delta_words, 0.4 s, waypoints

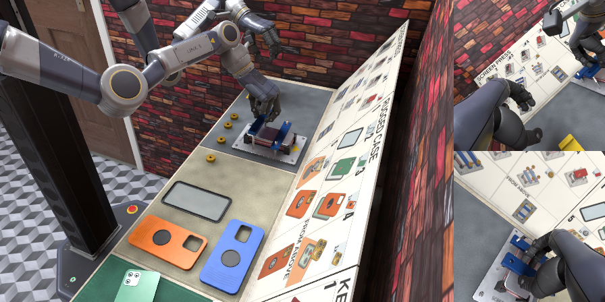R 84 552 780, -1 100 -3, 90 0 -43, 17, tips 15 28 125, 24 60 125, 6 60 125, -10 43 56, -22 42 51. L 109 483 1001, 32 91 -28, -68 42 60, 37, tips 15 -21 125, 24 -73 125, 6 -73 126, -10 -40 66, -21 -39 60. Base. Camera 635, -2 66 75, 100 3 0

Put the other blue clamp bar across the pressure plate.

R left 1 down 10 near 1 tipaway 1 ccw 1 tipright 1 close 15t501514497i499494498m500493497r500500500l501499500 L right 0 tipaway 0t500500500i500500500m500500500r500500500l500500500 B500500500
